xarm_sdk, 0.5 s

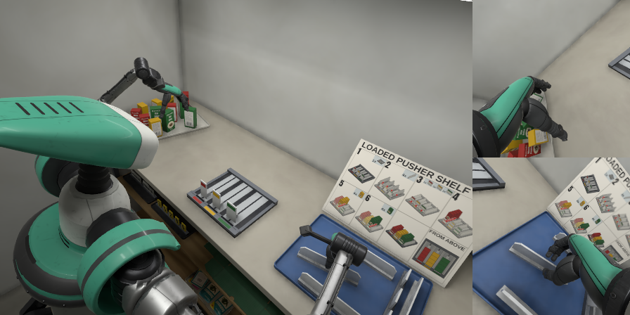R 553 -395 55, -1 1 -100, 94 35 0, 24, tips 15 28 124, 24 67 125, 6 66 125, -10 40 66, -22 39 59. L 481 377 228, 0 0 -100, -100 0 0, 96, tips 15 12 123, 21 -106 124, 4 -106 125, -13 -107 122, -28 -104 102. Base. Camera 5 -552 772, 54 59 -60, 77 -63 6
right.set_servo_cartesian([552.6, -395.4, 55.3, -179.8, -0.4, 110.5])
right.set_gripper_position(209)
right.move_thumb(15.2, 27.7, 124.4)
right.move_index(23.6, 66.7, 125.3)
right.move_middle(6.0, 66.0, 125.4)
right.move_ring(-10.1, 40.2, 66.4)
right.move_little(-21.5, 38.7, 59.4)
left.set_servo_cartesian([481.2, 376.9, 227.7, 179.9, 0.0, -90.0])
left.set_gripper_position(850)
left.move_thumb(15.1, 12.0, 123.1)
left.move_index(21.1, -105.7, 124.2)
left.move_middle(4.0, -106.2, 125.3)
left.move_ring(-12.5, -106.9, 121.5)
left.move_little(-28.1, -104.4, 102.2)
base.move(0.0, 0.0, 0.0)

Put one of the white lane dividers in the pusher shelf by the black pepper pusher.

right.set_servo_cartesian([552.3, -395.8, 47.5, -179.9, -0.4, 110.5])
right.set_gripper_position(207)
right.move_thumb(15.1, 27.6, 124.4)
right.move_middle(6.0, 66.2, 125.4)
right.move_ring(-10.2, 39.5, 66.1)
right.move_little(-21.2, 38.6, 59.3)
left.set_servo_cartesian([481.1, 377.0, 227.8, 180.0, 0.0, -90.0])
base.move(0.0, 0.1, 0.0)
